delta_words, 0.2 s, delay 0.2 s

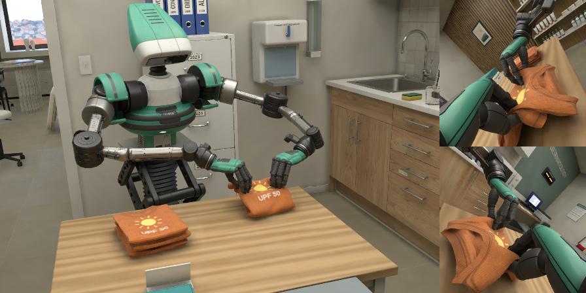R 60 564 1415, 44 89 -11, 86 -45 -22, 2, tips 15 36 125, 23 54 127, 3 53 127, -13 49 122, -27 49 109. L 164 567 1452, -36 89 -27, 70 45 55, 2, tips 16 -35 125, 22 -53 126, 3 -51 127, -13 -49 123, -27 -49 110. Base. Camera 641, -1 28 96, 100 4 0

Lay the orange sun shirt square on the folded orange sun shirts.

R up 5 near 2 tipaway 0 close 2t505536482i496477490m502487493r500499499l499501500 L right 1 up 5 near 2 tipaway 0 close 2t504464483i497523489m501512494r500502499l500499500 B500500500
